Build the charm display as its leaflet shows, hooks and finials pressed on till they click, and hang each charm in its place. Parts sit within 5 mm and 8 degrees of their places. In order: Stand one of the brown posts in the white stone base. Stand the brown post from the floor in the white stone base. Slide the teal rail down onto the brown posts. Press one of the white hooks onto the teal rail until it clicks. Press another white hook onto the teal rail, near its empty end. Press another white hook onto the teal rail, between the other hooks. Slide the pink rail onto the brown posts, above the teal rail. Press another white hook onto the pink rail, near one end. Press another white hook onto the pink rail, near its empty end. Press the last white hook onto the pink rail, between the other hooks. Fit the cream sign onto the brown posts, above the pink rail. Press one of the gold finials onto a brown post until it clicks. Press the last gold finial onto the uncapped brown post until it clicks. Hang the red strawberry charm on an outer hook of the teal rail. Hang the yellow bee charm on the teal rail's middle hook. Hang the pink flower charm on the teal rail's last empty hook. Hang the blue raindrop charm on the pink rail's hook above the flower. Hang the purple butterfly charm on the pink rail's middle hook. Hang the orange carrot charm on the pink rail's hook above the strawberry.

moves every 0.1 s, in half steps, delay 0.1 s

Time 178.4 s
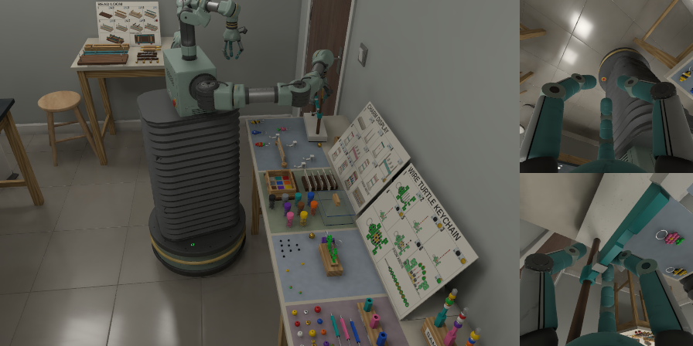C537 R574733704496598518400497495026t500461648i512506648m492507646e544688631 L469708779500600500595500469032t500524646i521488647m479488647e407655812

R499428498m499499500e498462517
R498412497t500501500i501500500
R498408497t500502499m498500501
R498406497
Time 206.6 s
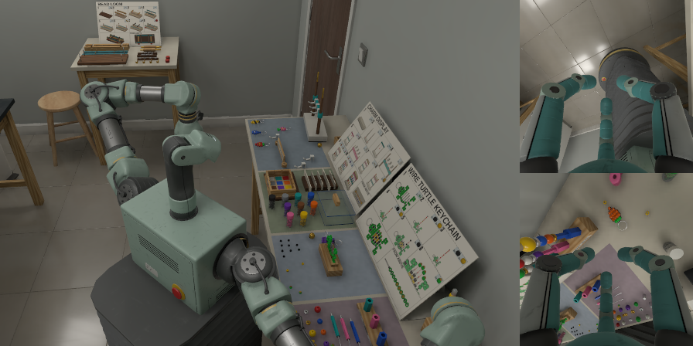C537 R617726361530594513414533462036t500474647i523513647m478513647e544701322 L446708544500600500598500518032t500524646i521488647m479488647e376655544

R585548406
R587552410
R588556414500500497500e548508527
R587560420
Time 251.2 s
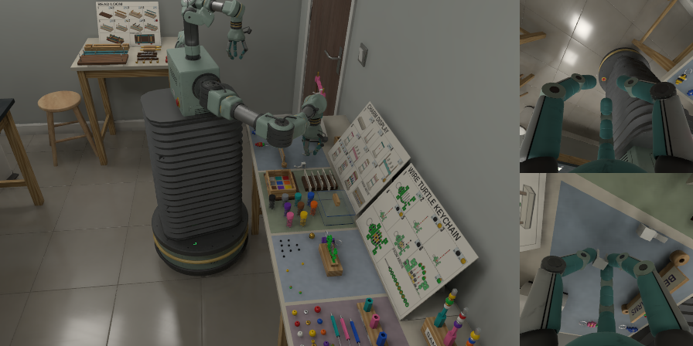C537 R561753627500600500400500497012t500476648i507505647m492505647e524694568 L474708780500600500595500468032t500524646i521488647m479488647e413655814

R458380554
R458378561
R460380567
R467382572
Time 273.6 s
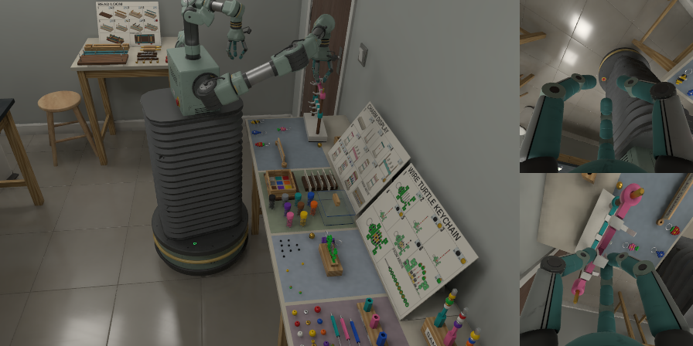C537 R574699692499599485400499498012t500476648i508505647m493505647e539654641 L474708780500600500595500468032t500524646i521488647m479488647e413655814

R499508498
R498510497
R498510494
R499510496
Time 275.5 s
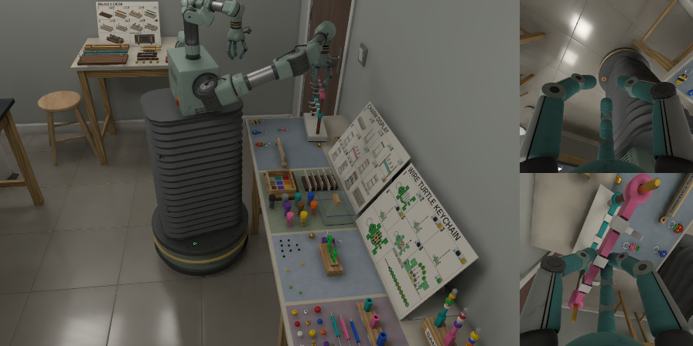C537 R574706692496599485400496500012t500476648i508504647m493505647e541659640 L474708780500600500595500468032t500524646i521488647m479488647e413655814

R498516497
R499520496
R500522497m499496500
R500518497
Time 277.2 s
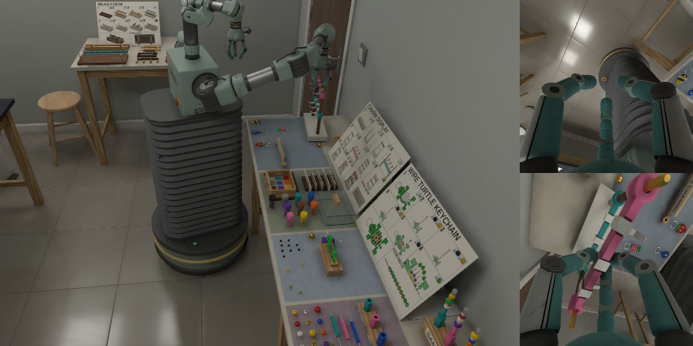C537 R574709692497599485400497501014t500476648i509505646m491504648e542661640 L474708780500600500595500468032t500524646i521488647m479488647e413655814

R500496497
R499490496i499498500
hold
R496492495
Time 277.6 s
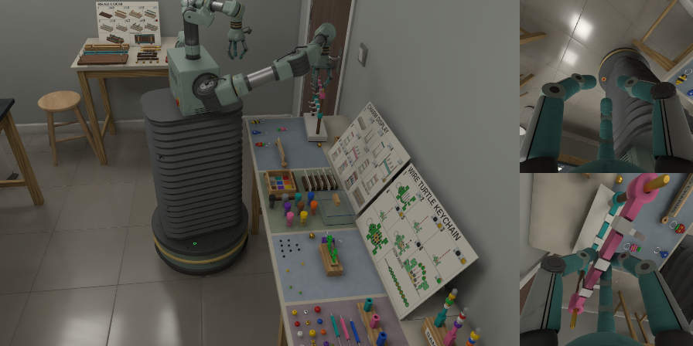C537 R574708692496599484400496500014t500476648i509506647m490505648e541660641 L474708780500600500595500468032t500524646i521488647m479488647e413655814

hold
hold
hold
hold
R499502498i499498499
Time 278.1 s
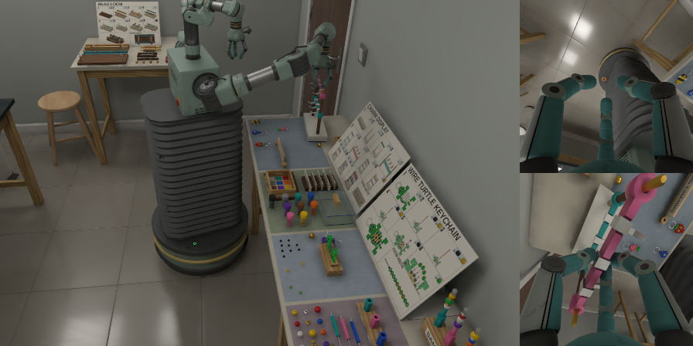C537 R574707692496599485400496500014t500476648i509506647m490505648e541659640 L474708780500600500595500468032t500524646i521488647m479488647e413655814

R499508498
hold
R498506497
hold
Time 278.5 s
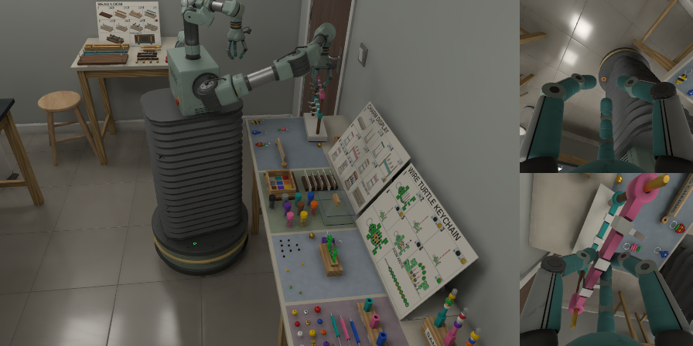C537 R574708692496599485400496501014t500476648i509506647m490505648e541660640 L474708780500600500595500468032t500524646i521488647m479488647e413655814

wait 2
Rt500498499i501500500m499502500
Rm499503500
Rt500498499m500503500
Rt500498499m499503500
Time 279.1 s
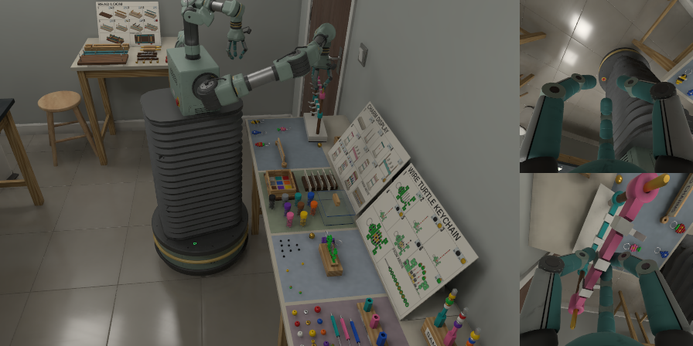C537 R574708692496599485400496501017t500474647i509506646m490507648e541660640 L474708780500600500595500468032t500524646i521488647m479488647e413655814

Rt500497500m499500500
Rt500496500
Rt500495501m499498499
Rt500495501m499498499
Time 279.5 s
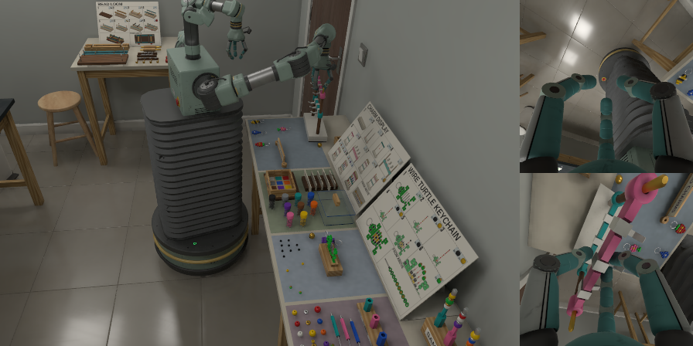C537 R574709692496599484400496501021t500470647i510506647m488507648e541660640 L474708780500600500595500468032t500524646i521488647m479488647e413655814

Rt500495501m500497499
Rt500496500m502498499
Rt500496500m502500500
Rt500496500m503501500
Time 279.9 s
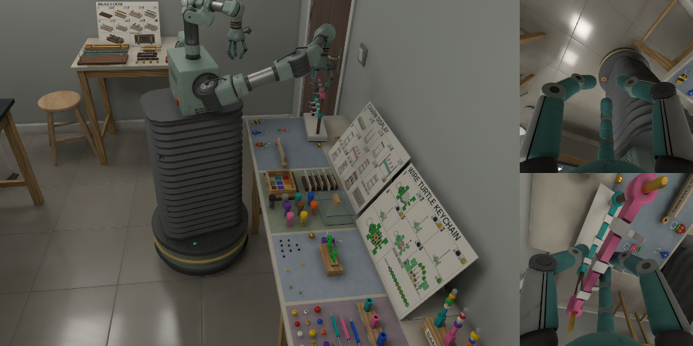C537 R574709692496599485400496500024t500464648i510506647m488505647e541660640 L474708780500600500595500468032t500524646i521488647m479488647e413655814

Rt500496500m504502499
Rt500497500m504501499
Ri501500500
R498484497i499500500m501500500
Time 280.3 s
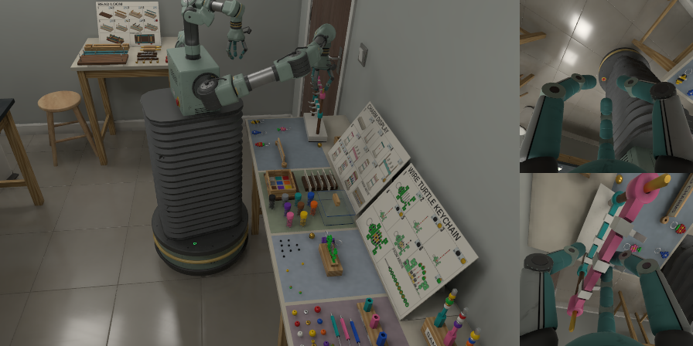C537 R574709692496599485400496500027t500460648i512506647m490506647e541660640 L474708780500600500595500468032t500524646i521488647m479488647e413655814

R498464497t500501500i499500500m499500500
R498446497t500499500i500501500m497500500
R498438497t500502500i503502500m496502500
R495436494t500505499i510505499m490506500
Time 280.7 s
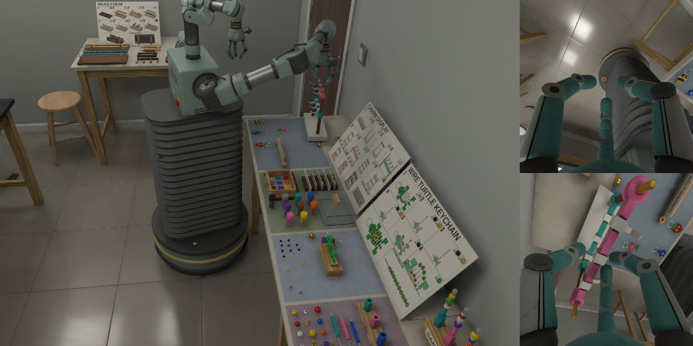C537 R574702692496599485400496500029t500460648i512507647m488507647e539656642 L474708780500600500595500468032t500524646i521488647m479488647e413655814

R490440487t500508499i510506499m490506500
R476444468503498500500t500509499
R457450442506496501500t500509499e495478426
R436464415507494500500t500507500e500492383
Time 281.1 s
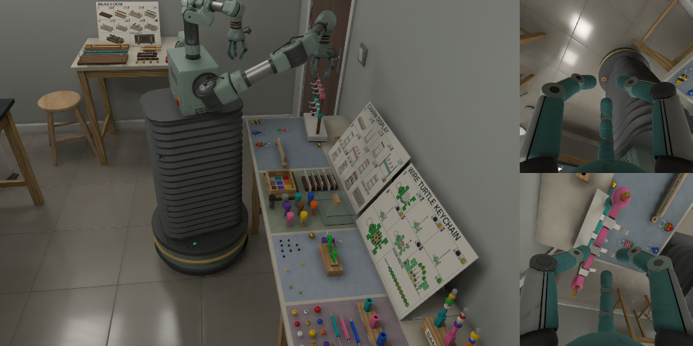C537 R571693688496599486400496499036t500471647i521512646m479512647e537650637 L474708780500600500595500468032t500524646i521488647m479488647e413655814

R422482396507494500500t500504500
R416504388507494500500
R414524389507494500500
R417542392507494500500
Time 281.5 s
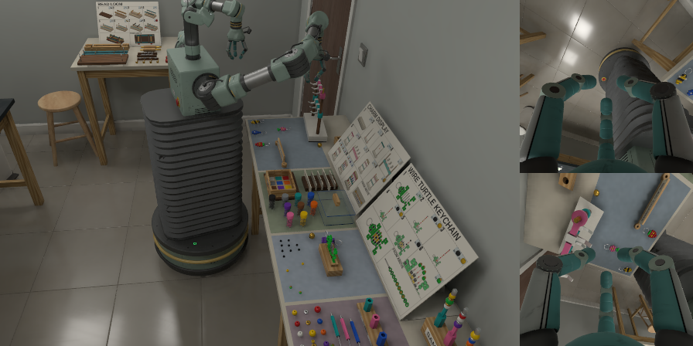C537 R558692671498599490400497496035t500475647i522513646m478513647e537652613 L474708780500600500595500468032t500524646i521488647m479488647e413655814

R419558396507494500500
R423570400507494500500
R428582407507494500500
R432592413507494500500
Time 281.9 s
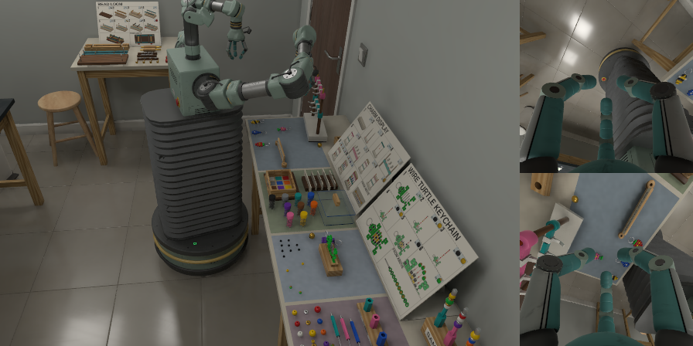C537 R547701656499600494400499492035t500475647i522513646m478513647e535660596 L474708780500600500595500468032t500524646i521488647m479488647e413655814

R437598420507494500500
R443606428507494500500
R448612434507494500500
R455620444
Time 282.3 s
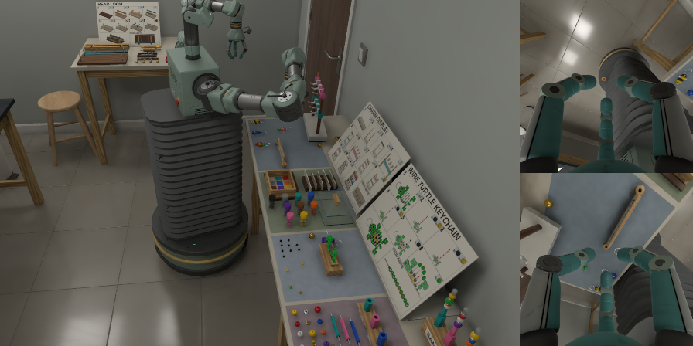C537 R537718643500600498401500489035t500475647i522513646m478513647e530674578 L474708780500600500595500468032t500524646i521488647m479488647e413655814

R461624452503496500500
R471620464
R479608476
R488578487
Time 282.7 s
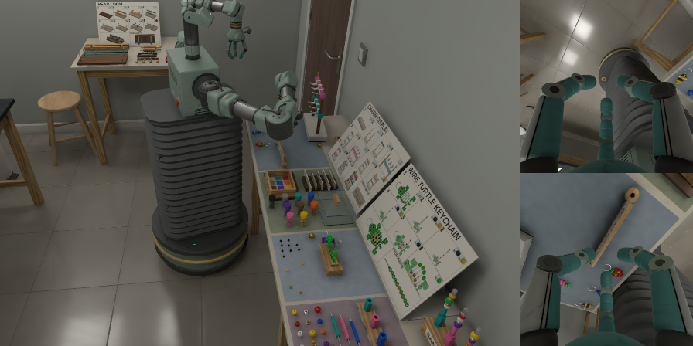C537 R531741634500600500401500487035t500475647i522513646m478513647e522689565 L474708780500600500595500468032t500524646i521488647m479488647e413655814

R494542495
R497514500
hold
hold
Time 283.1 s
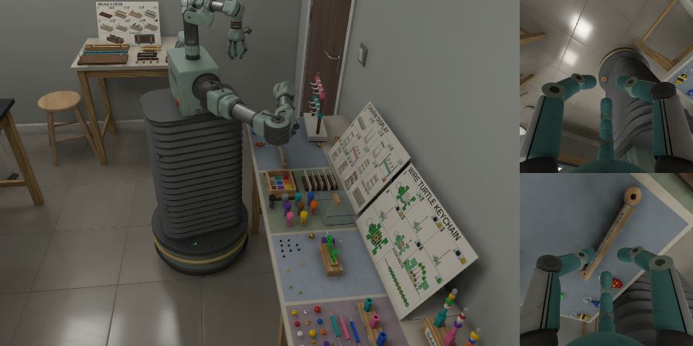C537 R531747634500600500401500487035t500475647i522513646m478513647e521691564 L474708780500600500595500468032t500524646i521488647m479488647e413655814

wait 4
R498496501
hold
hold
R498498501
hold
hold
R497516500
R497534500
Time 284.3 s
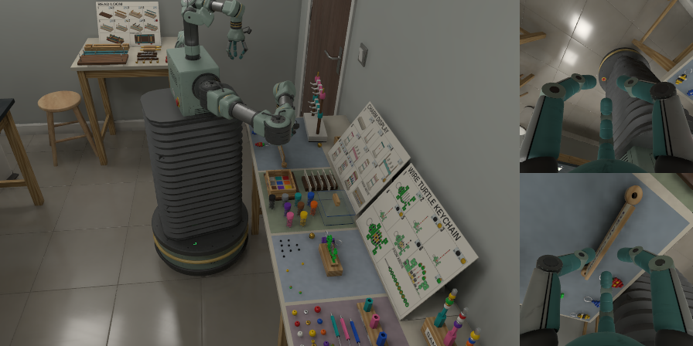C537 R531747634500600500401500487035t500475647i522513646m478513647e521691565 L474708780500600500595500468032t500524646i521488647m479488647e413655814

R497546500500502500500
R499544498
R500536500
R497530500
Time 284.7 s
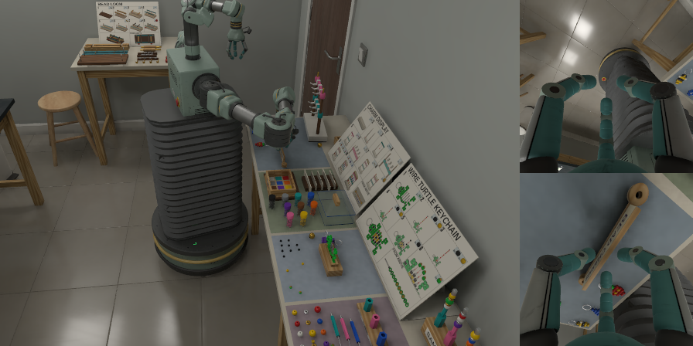C537 R531755634500600500401500487035t500475647i522513646m478513647e521695565 L474708780500600500595500468032t500524646i521488647m479488647e413655814

R497518500
hold
hold
hold
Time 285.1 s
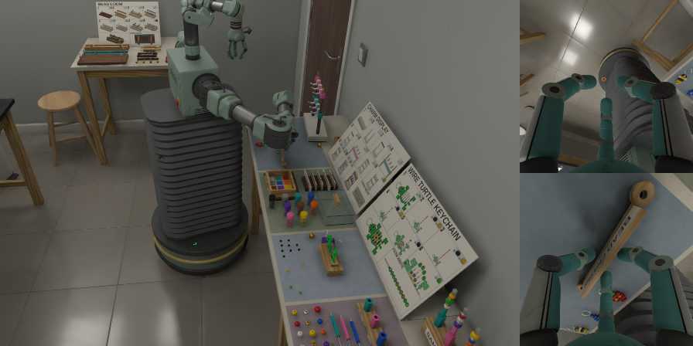C537 R531758634500600500401500487035t500475647i522513646m478513647e521696565 L474708780500600500595500468032t500524646i521488647m479488647e413655814

Rt500505500i497498500m504498500
Rm505497500
Rt500506500i496498501m505497500
Rt500505500i496498501m505497500
Rt500505500i496497500m505497500
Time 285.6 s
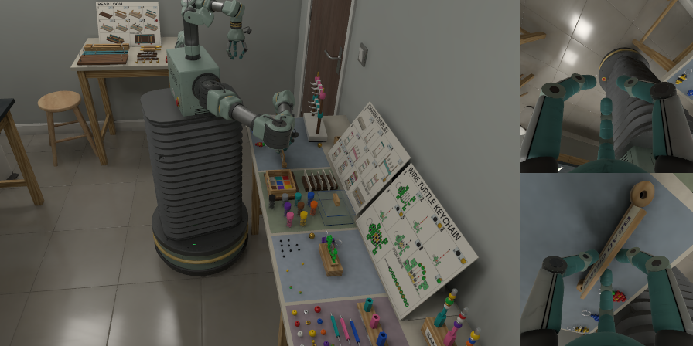C537 R531758634500600500401500487023t500481647i518511647m483509647e521696565 L474708780500600500595500468032t500524646i521488647m479488647e413655814

Rt500505500i494497500m505497500
Rt500505500i494497500m505497500
Rt500505500i495497500m506497500
Rt500500499i494496499m506497499
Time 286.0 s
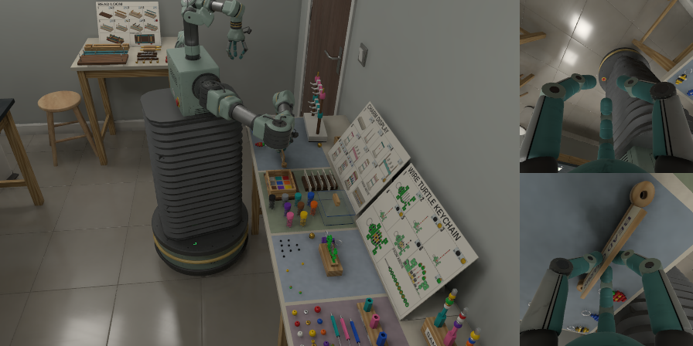C537 R531758634500600500401500487012t500486647i513508647m488507648e521696565 L474708780500600500595500468032t500524646i521488647m479488647e413655814

Rt500500499i498499499m506496499
Rt500502499i498499499
Rt500509497i494496497m505495496
Rt500514494i488492492m510492492
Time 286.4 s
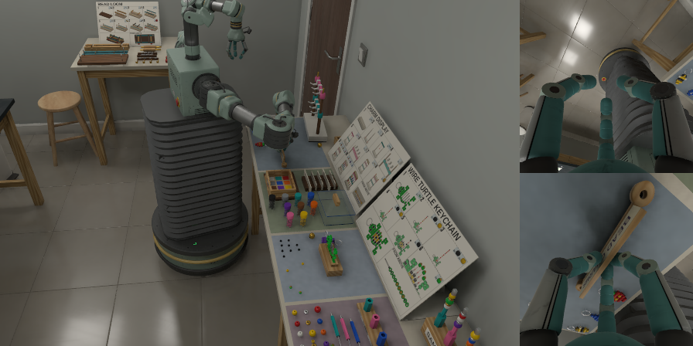C537 R531758634500600500401500487007t500485647i510506647m493505648e521696565 L474708780500600500595500468032t500524646i521488647m479488647e413655814

Rt500516492i485490490m514490489
Ri487490491
Ri488490492m512489491
Ri487491491m514490490
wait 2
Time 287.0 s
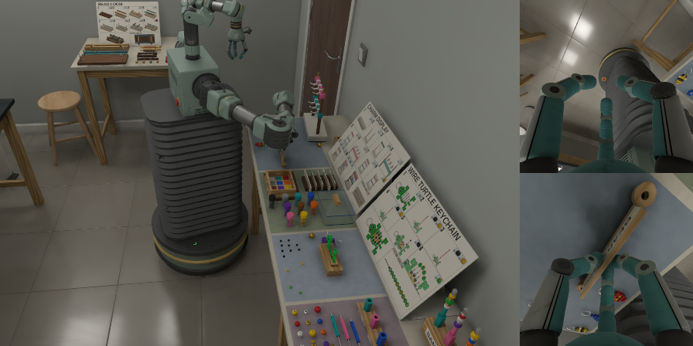C537 R531758634500600500401500487003t500487647i506505645m495505646e521696565 L474708780500600500595500468032t500524646i521488647m479488647e413655814

R497478500
R498454501
R502424503
R507404510500502500500
R517388520
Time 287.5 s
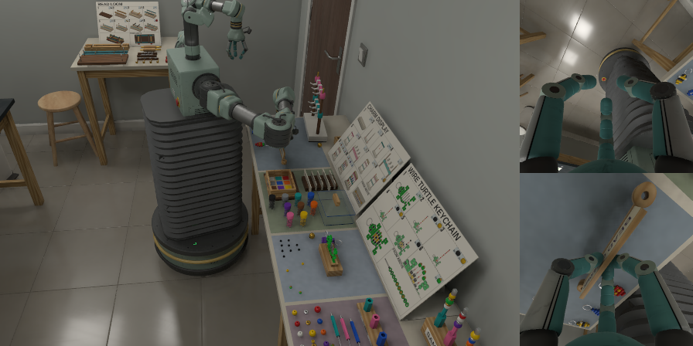C537 R531752634500600500401500487003t500487647i506505645m495505646e521694565 L474708780500600500595500468032t500524646i521488647m479488647e413655814

R527378532500504500500
R536376545500504500500
R544378555500506500500
R551386562
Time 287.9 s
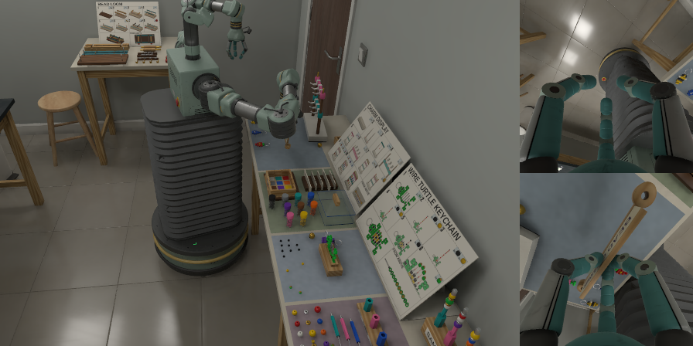C537 R536730640500600500401500490003t500487647i506505645m495505646e528683573 L474708780500600500595500468032t500524646i521488647m479488647e413655814

R556390565500504500500
R560396570500504500500
R562400573500504500500
R565404576500506500500
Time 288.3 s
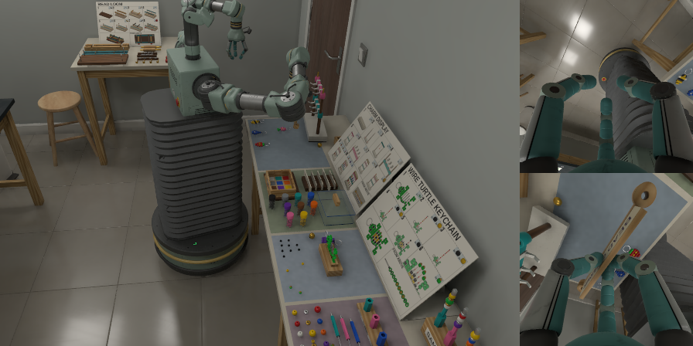C537 R545712652499600500400499492003t500487647i506505645m495505646e535671587 L474708780500600500595500468032t500524646i521488647m479488647e413655814

R567408580
R570410580502504499500
R572414583500504497500
R572418583500506497500
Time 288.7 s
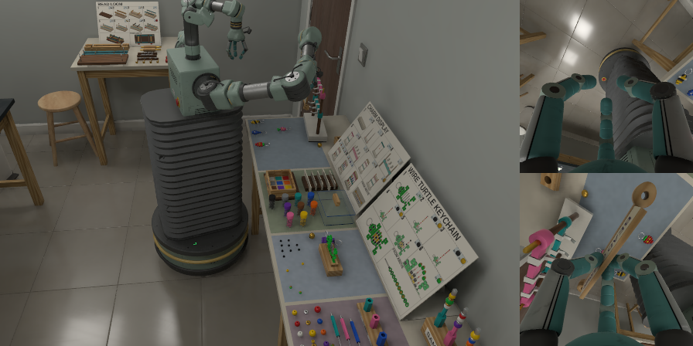C537 R557697665499600500400499495003t500487647i506505645m495505646e538659604 L474708780500600500595500468032t500524646i521488647m479488647e413655814

R572424583
R566438575500504497500
R555458564
R538486544502502499500
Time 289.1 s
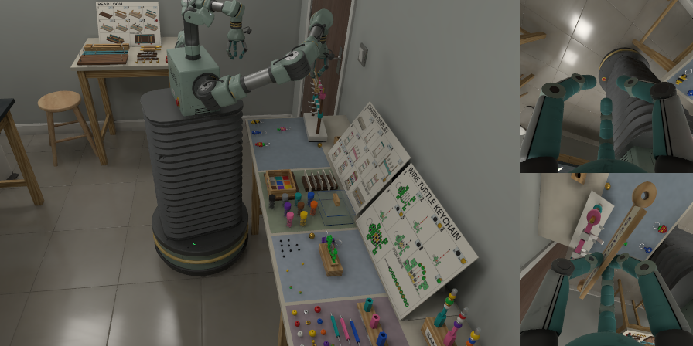C537 R569685679499600500400499498003t500487647i506505645m495505646e537649623 L474708780500600500595500468032t500524646i521488647m479488647e413655814

R524508525502502499500
R512514509
R503510500
hold
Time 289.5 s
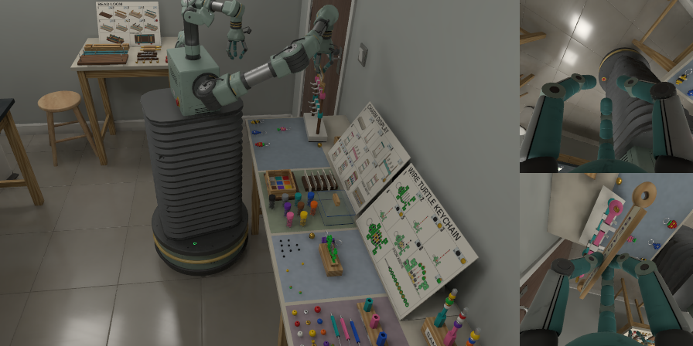C537 R573685684499600500400499498003t500487647i506505645m495505646e537650628 L474708780500600500595500468032t500524646i521488647m479488647e413655814

hold
hold
hold
hold
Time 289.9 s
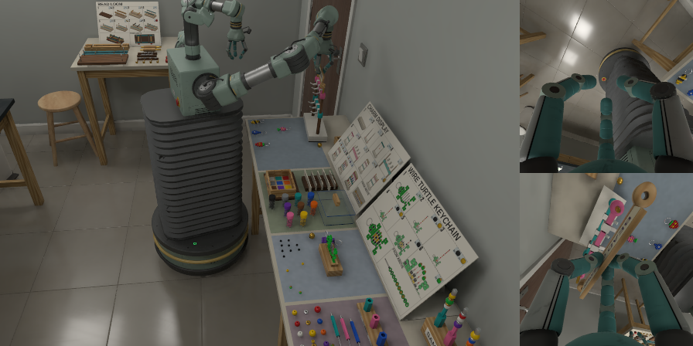C537 R573686685500600500400500499003t500487647i506505645m495505646e538650628 L474708780500600500595500468032t500524646i521488647m479488647e413655814

hold
R498498494
hold
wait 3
R501500512499500496500
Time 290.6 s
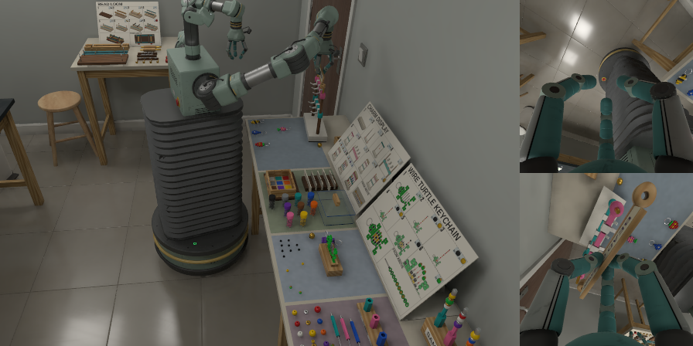C537 R573686684500600501400500499003t500487647i506505645m495505646e538650627 L474708780500600500595500468032t500524646i521488647m479488647e413655814

R505502526498500491500
R509504538498498487500
R509504538499498486500
R506506528499498488500
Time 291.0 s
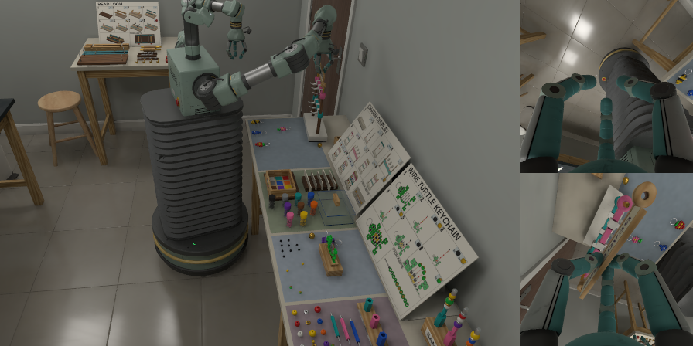C537 R575687690506600499400506498003t500487647i506505645m495505646e538650632 L474708780500600500595500468032t500524646i521488647m479488647e413655814

R502508513
R498512501500500497500
R498514497
R499514496
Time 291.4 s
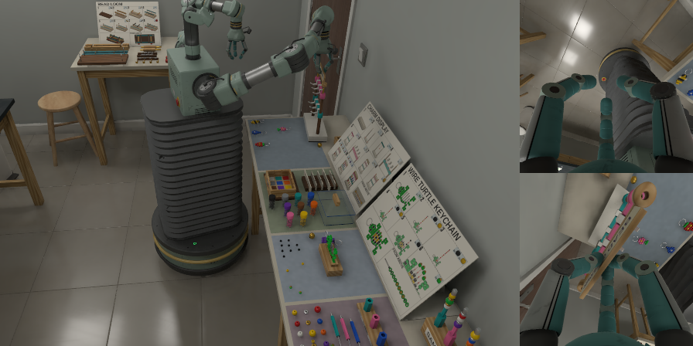C537 R575688692509600499400509498003t500487647i506505645m495505646e538651633 L474708780500600500595500468032t500524646i521488647m479488647e413655814

R498512497
R498508497
hold
hold
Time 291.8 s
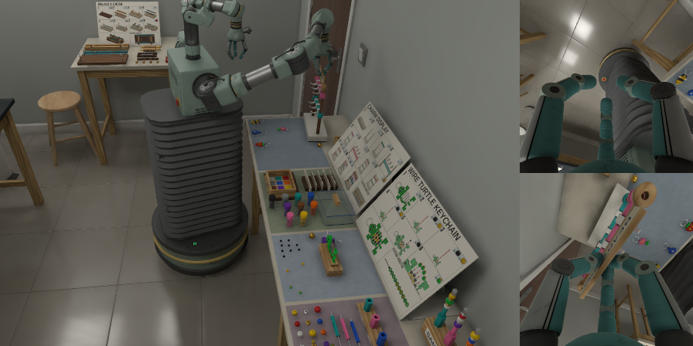C537 R575691692509600499400509498003t500487647i506505645m495505646e539653632 L474708780500600500595500468032t500524646i521488647m479488647e413655814

hold
R499512496
R500524497
R500528497
R498520497
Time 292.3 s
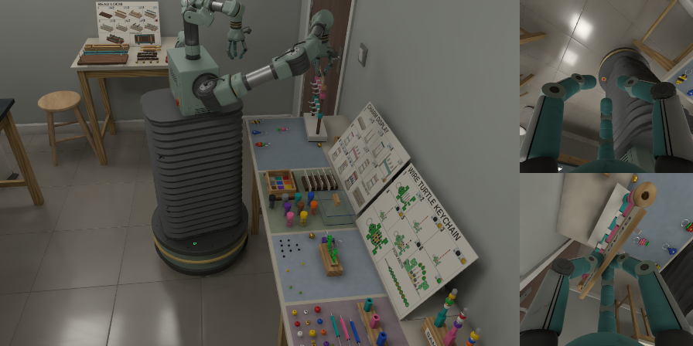C537 R575693692509600499400509498003t500487647i506505645m495505646e540654631 L474708780500600500595500468032t500524646i521488647m479488647e413655814

R498512497
R496508498
hold
R498502497
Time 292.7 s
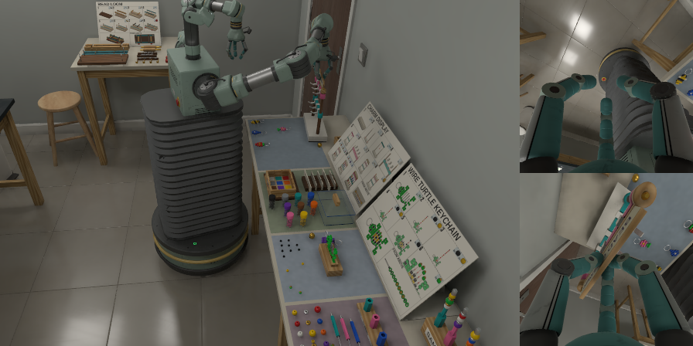C537 R575696692509600499400509498003t500487647i506505645m495505646e541657631 L474708780500600500595500468032t500524646i521488647m479488647e413655814

hold
hold
Rt500512494i490492493m511491492
Rt500502497i500498497m500497497
Rt500492499i511505501m488505500
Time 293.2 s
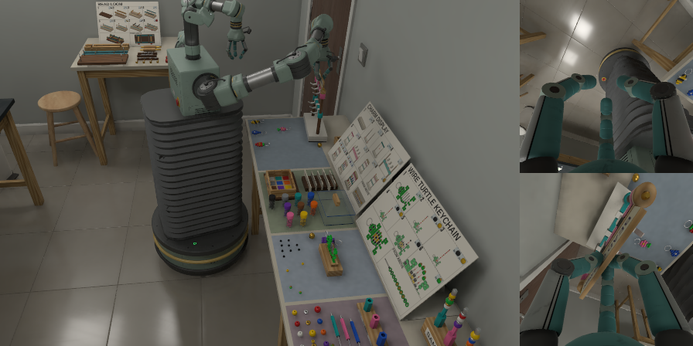C537 R575696691509600500400509498003t500487647i506505645m495505646e541657630 L474708780500600500595500468032t500524646i521488647m479488647e413655814

Rt500488500i515507502m484507501
Rt500489501i514507503m483508502
Rt500494500i508504501m491504501
Rt500499500i503501500m497501500
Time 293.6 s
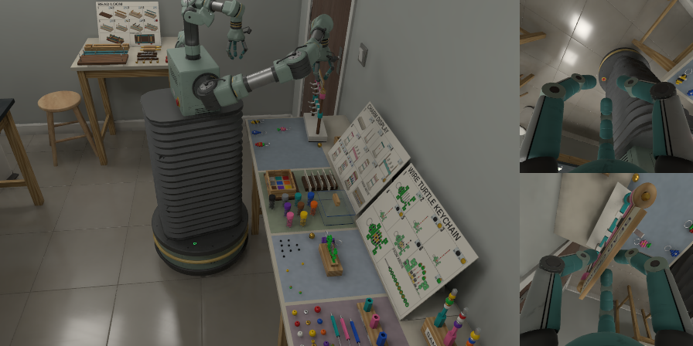C537 R575696691509600499400509498032t500475647i520512647m479512646e541657630 L474708780500600500595500468032t500524646i521488647m479488647e413655814

hold
R499498498m501500500
hold
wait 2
R498476497t500499500i501501500m499500500
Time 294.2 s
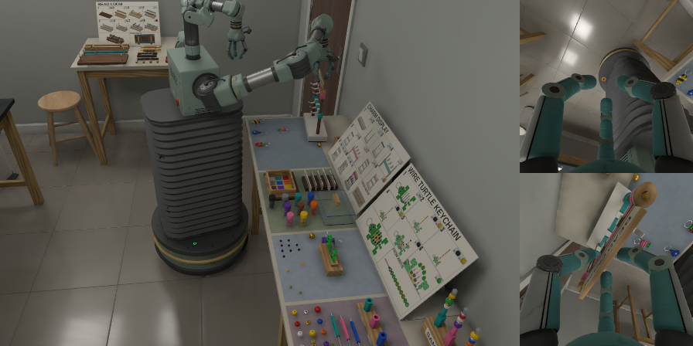C537 R575696692509600499400509498034t500475647i522512647m478513646e541657631 L474708780500600500595500468032t500524646i521488647m479488647e413655814

R498454497
R496434495
R492430493500498500500
R480438483500494500500
